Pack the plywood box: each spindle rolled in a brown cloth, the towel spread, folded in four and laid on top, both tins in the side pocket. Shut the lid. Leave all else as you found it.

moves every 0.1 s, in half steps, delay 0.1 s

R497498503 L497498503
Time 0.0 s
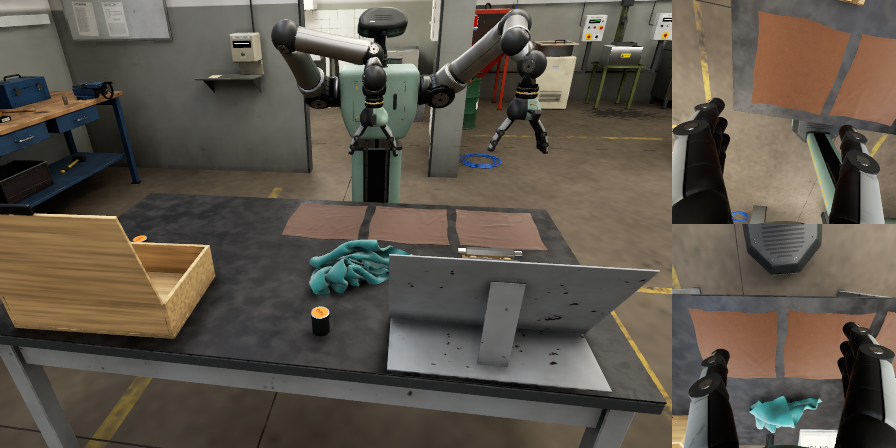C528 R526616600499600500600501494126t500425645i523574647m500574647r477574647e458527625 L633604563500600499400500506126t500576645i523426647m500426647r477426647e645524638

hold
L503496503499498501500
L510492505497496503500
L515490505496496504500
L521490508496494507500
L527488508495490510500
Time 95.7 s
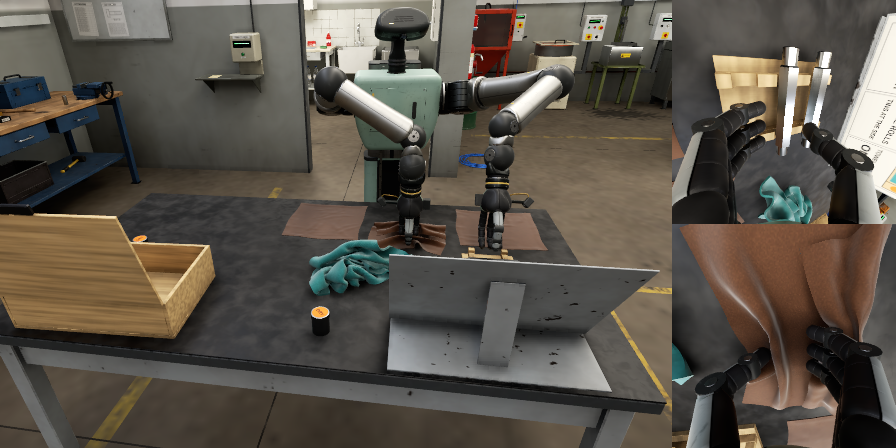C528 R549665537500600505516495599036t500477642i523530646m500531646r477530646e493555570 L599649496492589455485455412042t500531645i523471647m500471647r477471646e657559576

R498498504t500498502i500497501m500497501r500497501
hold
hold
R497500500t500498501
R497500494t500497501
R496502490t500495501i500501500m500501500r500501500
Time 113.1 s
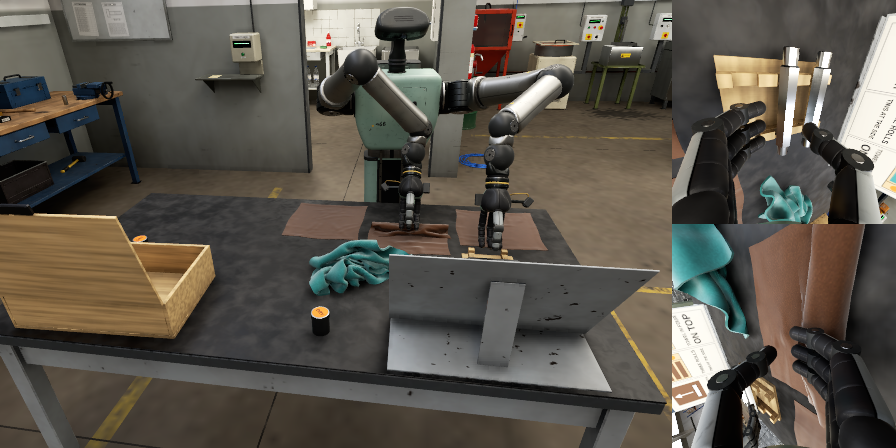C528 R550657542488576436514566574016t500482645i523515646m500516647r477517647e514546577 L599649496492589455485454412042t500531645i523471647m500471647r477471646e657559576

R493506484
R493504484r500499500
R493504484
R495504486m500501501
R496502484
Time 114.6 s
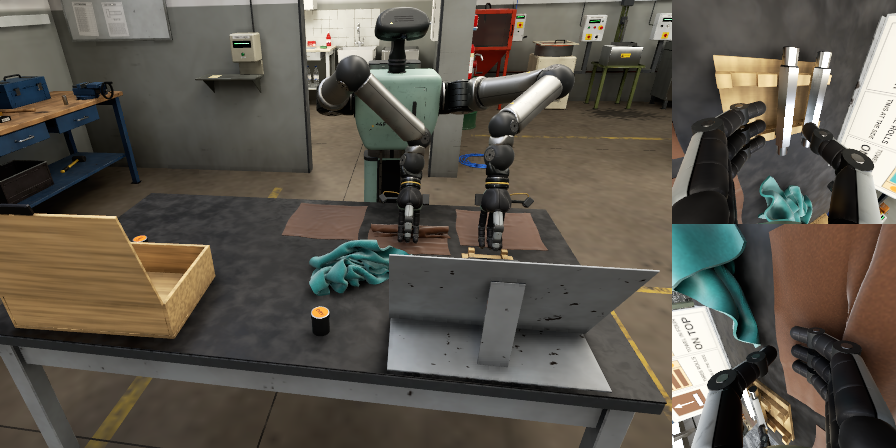C528 R547660529488575435514566574016t500482645i523516647m500516646r477516647e509549574 L599649496492589455485455412042t500531645i523471647m500471647r477471646e657559576

R497498503
hold
R498494504
R500488508e492502497
R501480516e489500497
R502476523e494492503
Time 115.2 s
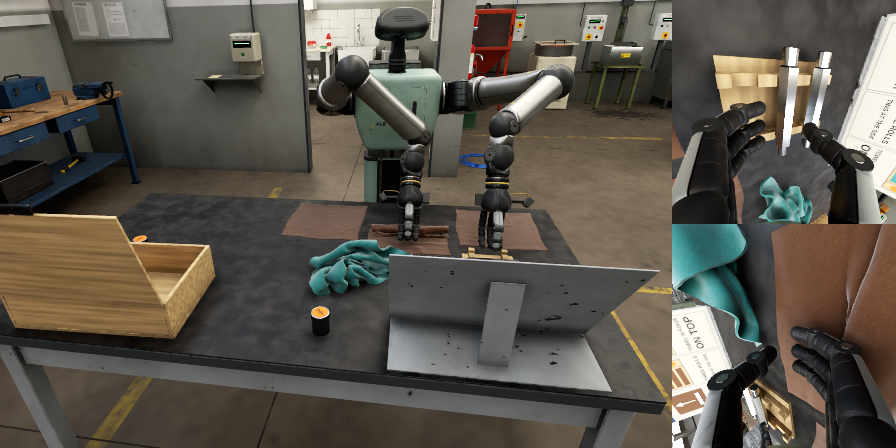C528 R547658530488575435514566574016t500482645i523516647m500516646r477516647e508549574 L599649496492589455485455412042t500531645i523471647m500471647r477471646e657559576

R502478528e504486507
R503484533
R504488537
R504490537
R503494535
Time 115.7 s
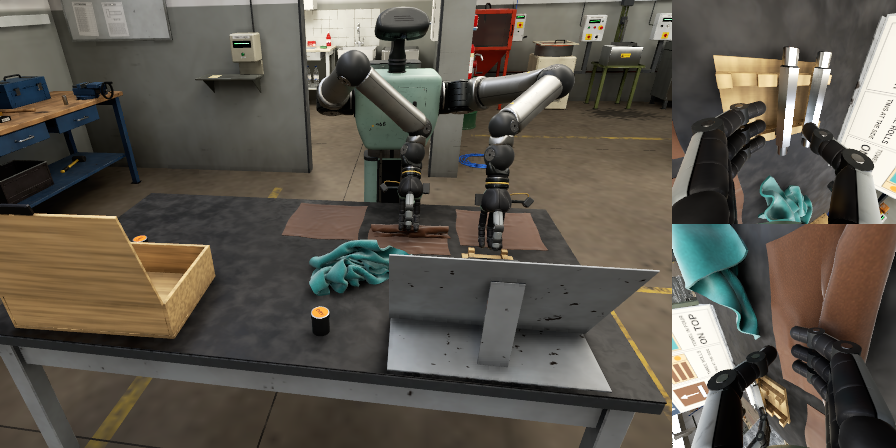C528 R549654538488575435514566574016t500482645i523516647m500516646r477516647e510545576 L600649496492589455485455412042t500531645i523471647m500471647r477471646e657559576

R505500534
R503502530
R501504521
R500502514
hold
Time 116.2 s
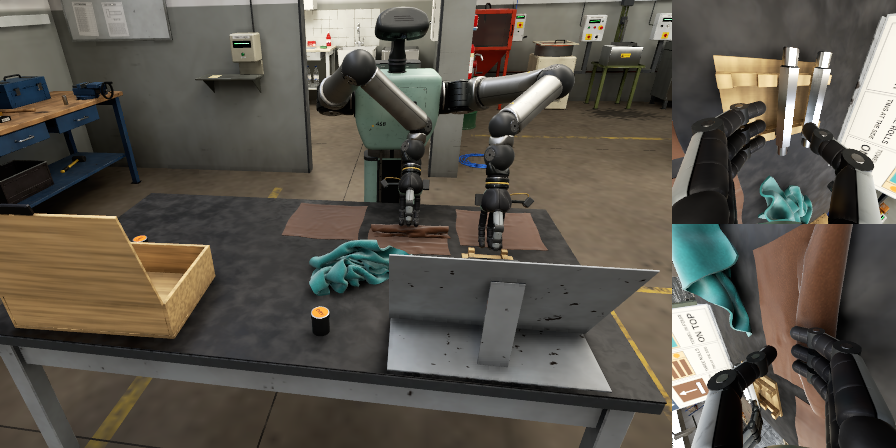C528 R550655545488575435514566574016t500482645i523516647m500516646r477516647e514546577 L600649496492589455485455412042t500531645i523471647m500471647r477471646e657559576

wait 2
R499500501
R500502503
R498504504
R498506504
R498506504
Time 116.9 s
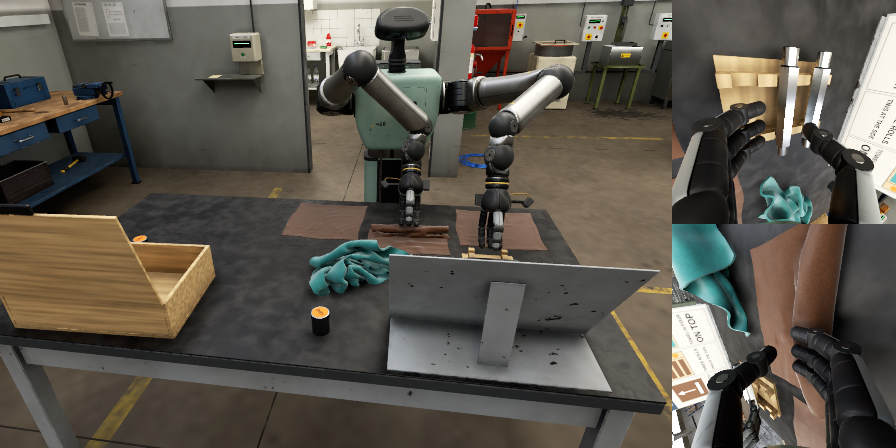C528 R550655545488575435514566574016t500482645i523516647m500516646r477516647e514546576 L599649496492589455485455412042t500531645i523471647m500471647r477471646e657559576

hold
R497502503
R498504504
R498506504
R500506503
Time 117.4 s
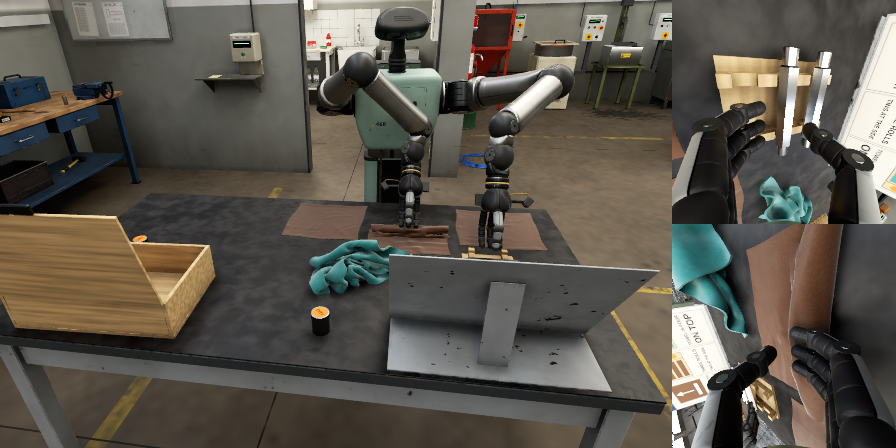C528 R550657545488575435514566574015t500482645i523515646m500515646r477515646e515547576 L599649496492589455485455412042t500531645i523471647m500471647r477471646e657559576

Ri500502501
Ri500503501m500502501
Ri500504501m500503501r500503501
hold
Ri500505502m500504502r500504501
hold
Ri500506502m500505502
R497504500r500504501
R497506497i500506502r500505501
R497506494i500506502m500505502
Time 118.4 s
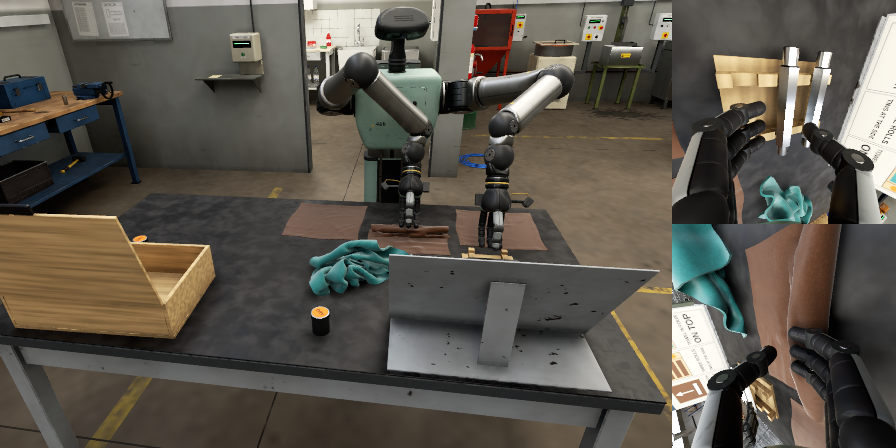C528 R550657545488575435514566574015t500482645i523514646m500514646r477515646e515548576 L599649496492589455485454412042t500531645i523471647m500471647r477471646e657559576

R496508490i500507502m500506502
R495508489
R493510487i500507502
R493510484i500507502r500504502
R493512484m500505501
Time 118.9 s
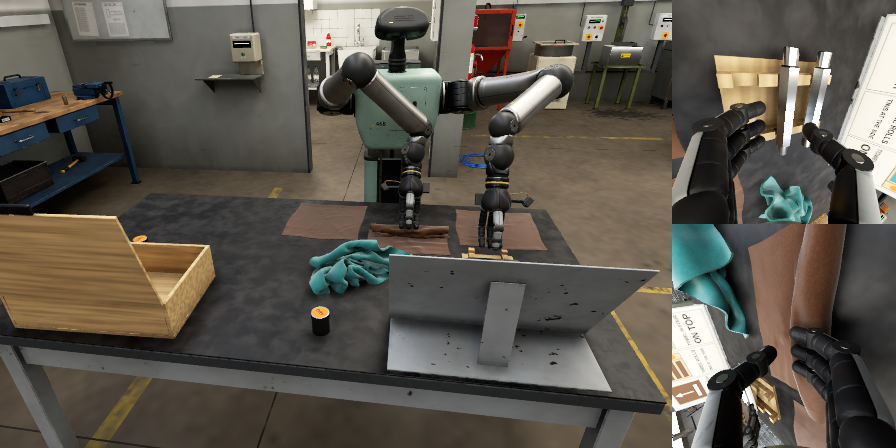C528 R550657543488575435514566574016t500482645i523515646m500516647r477516646e512548575 L600649497492589455485454412042t500531645i523471647m500471647r477471646e657559576

R495512483
R495512483
R492512483
R492510483
R492512483
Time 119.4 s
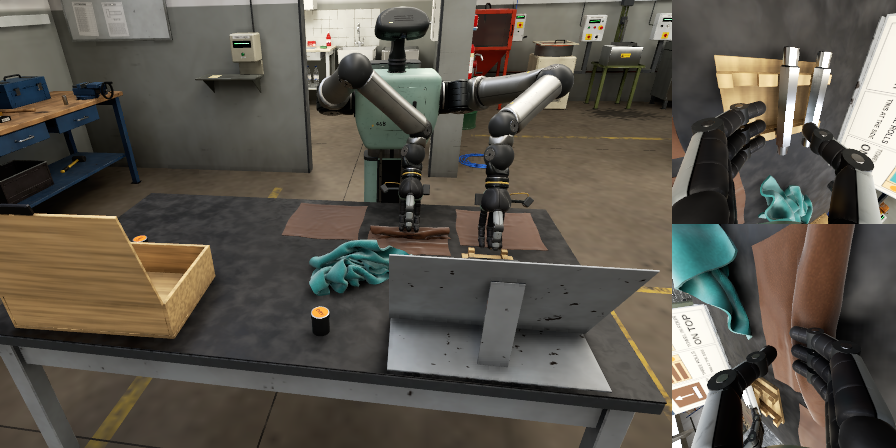C528 R549657539488576436514565575016t500482645i523516647m500516647r477517647e510548575 L600649497492589455485454412042t500531645i523471647m500471647r477471646e657559576

R493512484m500504500r500503500
R493510487r500502500
R495510489
R495510491
hold
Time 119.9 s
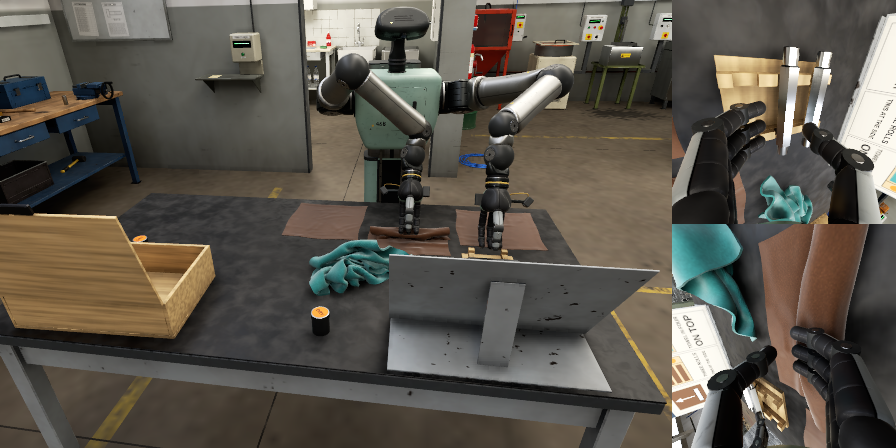C528 R549657535488576436514565575017t500482645i523516647m500516646r477517647e508548574 L599649496492589455485454412042t500531645i523471647m500471647r477471646e657559576

hold
Rm500503501r500501500
hold
R496506501500500500500m500503502
R494498497504500499500i500507501r500501500
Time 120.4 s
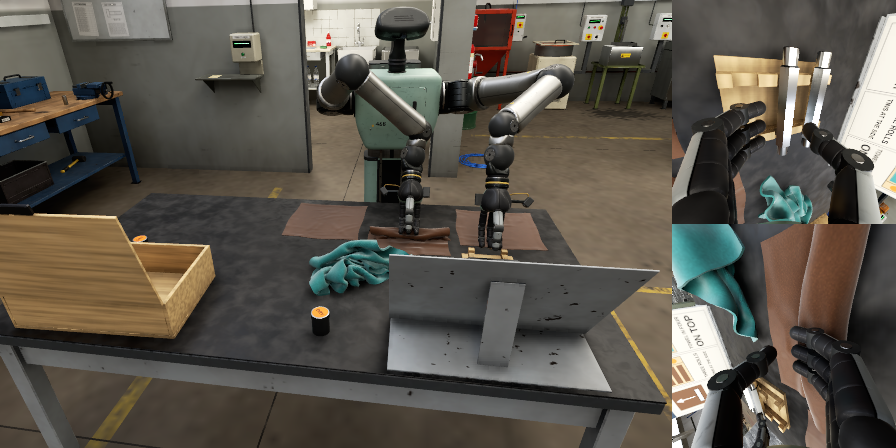C528 R548657535488576436514565575016t500482645i523516647m500516646r477517647e508548574 L599649496492589455485454412042t500531645i523471647m500471647r477471646e657559576

R495492491511500498500
R495488489519500496500r500499500
R495488486524500494500i500500499m500498499
R496496484526498492500i500495499m500497499
R495502483527498494500
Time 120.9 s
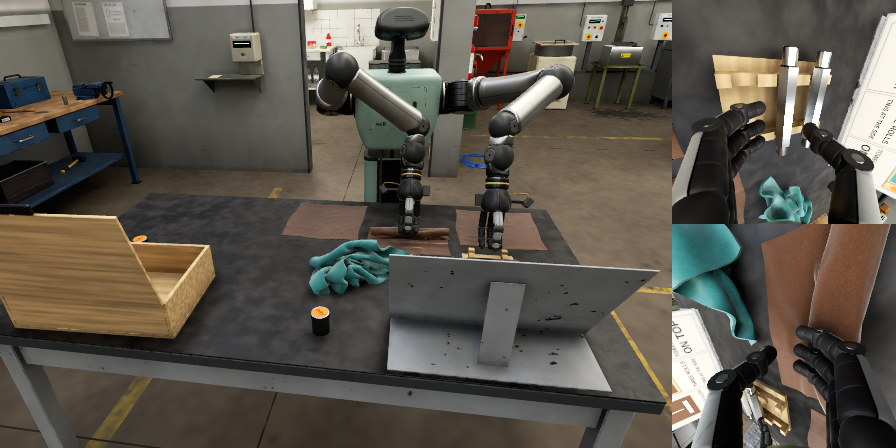C528 R548655532490586449516552584018t500482645i523521647m500518648r477517647e497547573 L599649496492589455485455412042t500531645i523471647m500471647r477471646e657559576

R495504483528500495500i500495499
R496504481527500494500
R495506483526500495500
R493508484526500495500
R493512484527500494500
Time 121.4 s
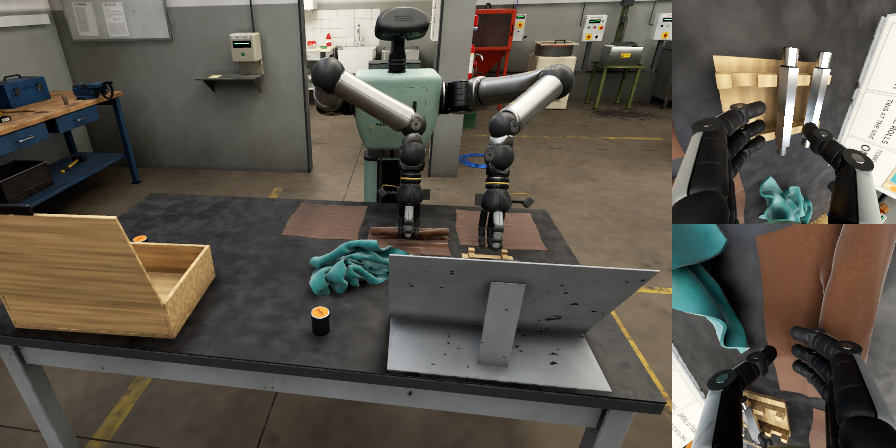C528 R547658527495596473518528594016t500482645i523516646m500516647r477516647e491551571 L599649496492589455485455412042t500531645i523471647m500471647r477471646e657559576

R495520489526500495500
R497526494523498495500
R499526499519498496500
R497518500511500498500
R498510504507500499500
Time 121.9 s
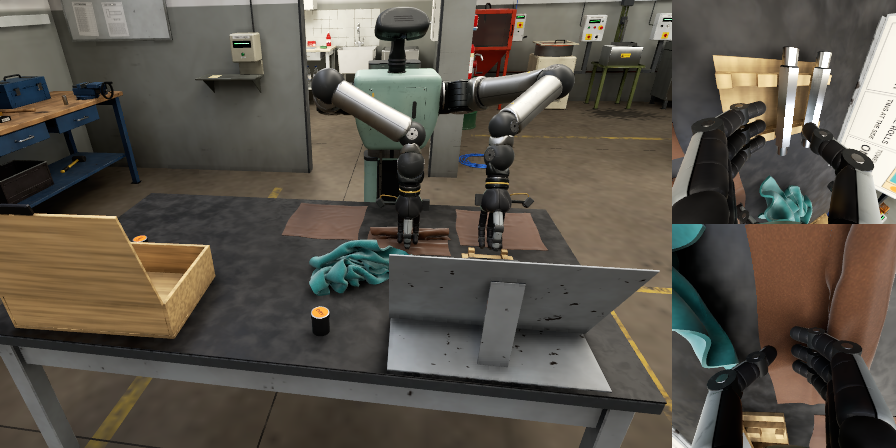C528 R546664525499600493518507598016t500482645i523516646m500516647r477516647e492558569 L599649496492589455485455412042t500531645i523471647m500471647r477471646e657559576

R500504511
R501500518
R502498523
R502498523e501496501
R501498521e501494501
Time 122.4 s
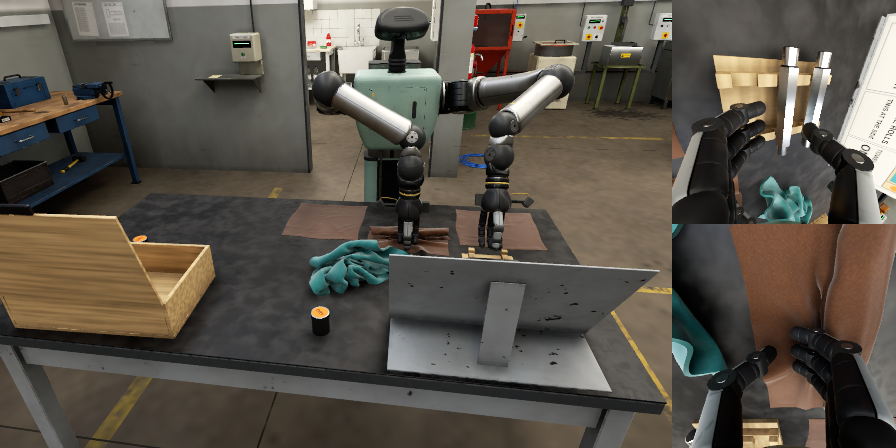C528 R547665529499600496518505598016t500482645i523516646m500516647r477516647e491558569 L599649496492589455485454412042t500531645i523471647m500471647r477471646e657559576

R502498523
R502500523
R502500523
R502500523i500501501
R501498521m500501500
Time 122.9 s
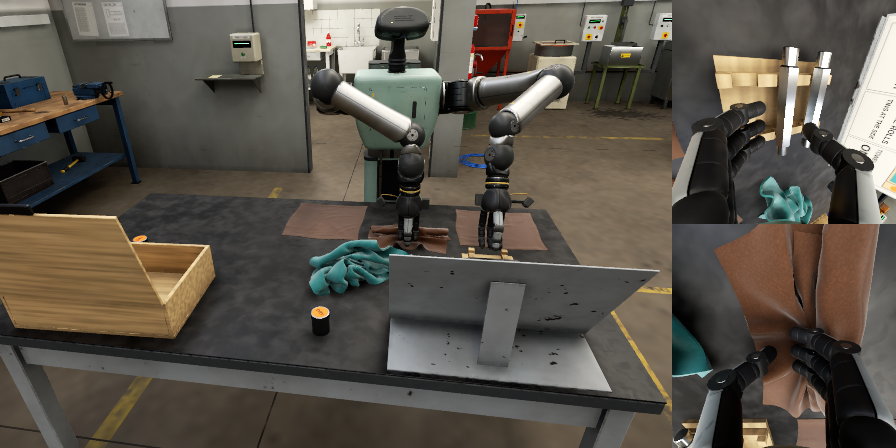C528 R548665534499600495518505598016t500482645i523515646m500515647r477516647e490557569 L599649496492589455485455412042t500531645i523471647m500471647r477471646e657559576

R501498521i500502501
R502500520
R502500520
R501500516
hold
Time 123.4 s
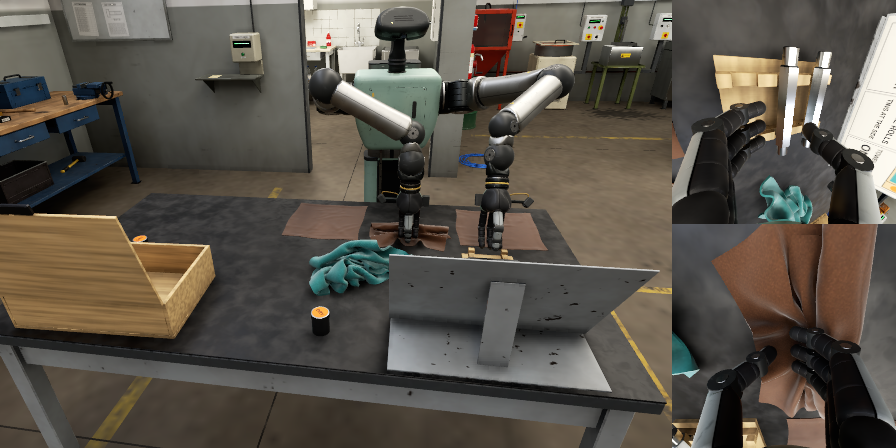C528 R549665539499600495518505598015t500482645i523515647m500515647r477515647e489556569 L599649496492589455485455412042t500531645i523471647m500471647r477471646e657559576

Rm500502500
Ri500502500
hold
R497500500r500502500
R496500496
R496500490
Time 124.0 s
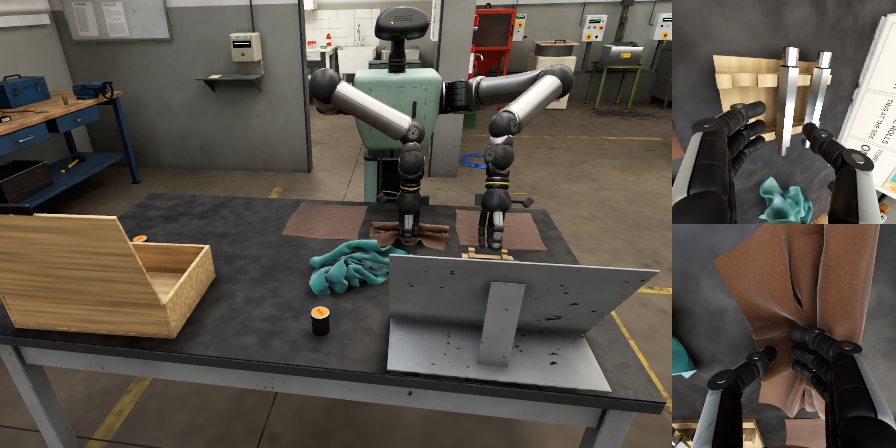C528 R549665538499600496518504598017t500482645i523517646m500516646r477516647e489557569 L599649496492589455485455412042t500531645i523471647m500471647r477471646e657559576

R496500487
R495500486m500499500r500499500
R495500486i500500501
R496500484
R496498484
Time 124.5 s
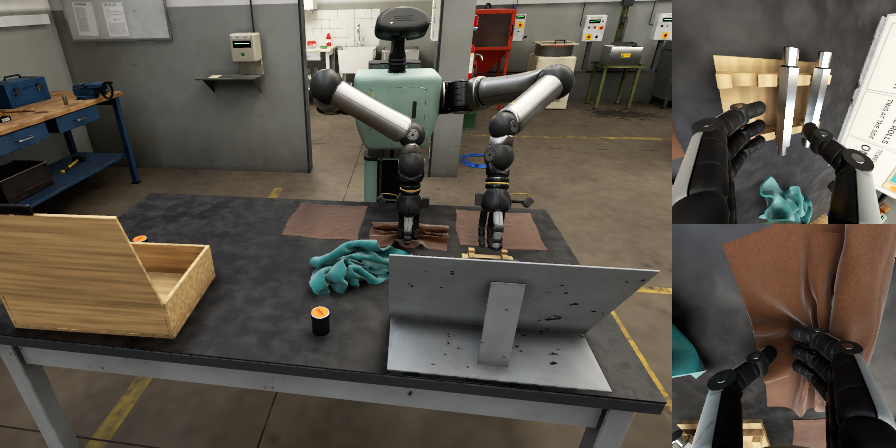C528 R548665534499600496518504598016t500482645i523517647m500516646r477516646e490557569 L599649496492589455485454412042t500531645i523471647m500471647r477471646e657559576

R495500486i500499500
R495500486i500499500
R495500486
R495498486
R496500487
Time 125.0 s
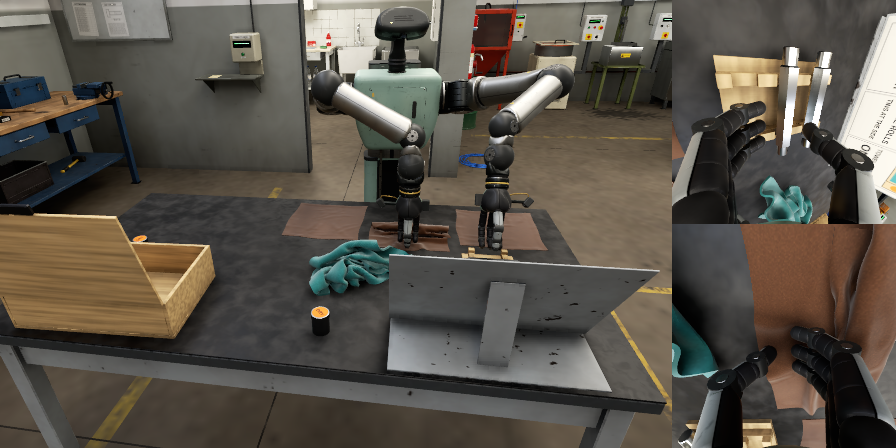C528 R547665530499600496518504598016t500482645i523517647m500516646r477516646e491558569 L599649496492589455485455412042t500531645i523471647m500471647r477471646e657559576

R496500490
R497500494
Ri500498500
hold
hold
R499492501493502501500
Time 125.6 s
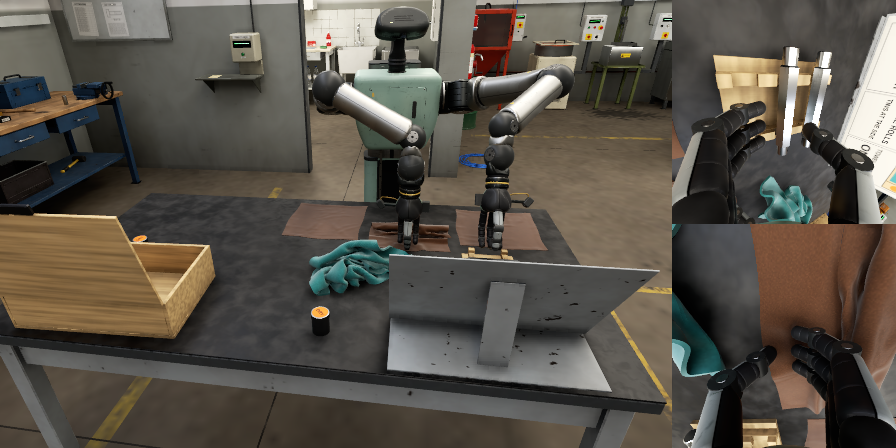C528 R547665528499600496518504598016t500482645i523517647m500516646r477516646e492558569 L599649496492589455485454412042t500531645i523471647m500471647r477471646e657559576

R497484503487502501500i500497499
R498474507480500502500i500499499
R501470513476500503500
R502470523473500503500i500501500
R505474531473500503500
